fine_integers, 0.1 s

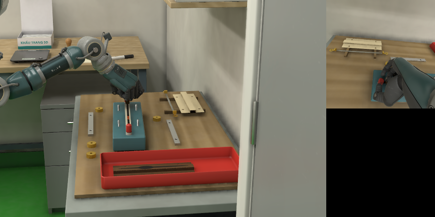R 483 -79 80, 4 44 -90, 94 -33 -12, 12, tips 17 28 107, 17 67 108, 6 43 75, -10 40 66, -22 39 59. Base. Camera 415 -1785 623, 10 94 -32, 99 -11 0
48312,-7908,7967,-22714,-15624,-4134,1236,1739,2771,10674,1720,6689,10790,642,4326,7457,-993,4034,6610,-2173,3934,5941,0,0,0

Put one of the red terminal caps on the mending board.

48317,-7949,6785,-22719,-15616,-4124,1248,1740,2764,10675,1673,6682,10786,641,4334,7476,-996,4036,6574,-2141,3937,5914,8,1,0
